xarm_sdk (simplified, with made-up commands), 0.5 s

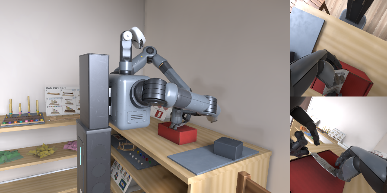R 530 120 863, -29 32 -90, -28 87 40, 9, tips 18 37 122, 25 62 125, 6 62 124, -13 40 67. L 420 80 885, 33 73 -59, 24 54 80, 23, tips 17 -27 123, 25 -67 125, 6 -66 124, -13 -41 66. Base. Camera -354 -895 1216, 50 86 -13, 87 -50 3
right.set_servo_cartesian([530.3, 119.8, 863.1, 156.1, -9.1, -158.0])
right.set_gripper_position(78)
right.move_thumb(18.1, 36.9, 122.0)
right.move_index(24.9, 62.4, 125.0)
right.move_middle(5.6, 61.9, 124.4)
right.move_ring(-13.1, 40.4, 66.9)
left.set_servo_cartesian([420.4, 80.5, 884.7, 126.4, 0.2, 155.6])
left.set_gripper_position(207)
left.move_thumb(16.5, -26.7, 123.2)
left.move_index(25.3, -67.2, 124.7)
left.move_middle(5.6, -66.0, 124.2)
left.move_ring(-13.1, -40.6, 66.5)
base.move(0.0, 0.0, 0.0)

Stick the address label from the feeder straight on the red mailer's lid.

right.set_servo_cartesian([534.2, 118.7, 865.8, 156.4, -9.1, -158.1])
right.set_gripper_position(263)
right.move_thumb(12.7, 15.8, 125.4)
right.move_index(24.8, 62.4, 125.3)
right.move_middle(5.6, 62.1, 124.5)
right.move_ring(-13.1, 40.4, 67.0)
left.set_servo_cartesian([420.5, 79.8, 884.1, 126.5, 0.1, 155.5])
left.set_gripper_position(206)
left.move_thumb(16.8, -26.7, 122.9)
left.move_index(25.1, -67.1, 124.7)
left.move_middle(5.6, -66.2, 124.0)
left.move_ring(-13.3, -40.4, 66.0)
base.move(0.1, 0.0, 0.0)
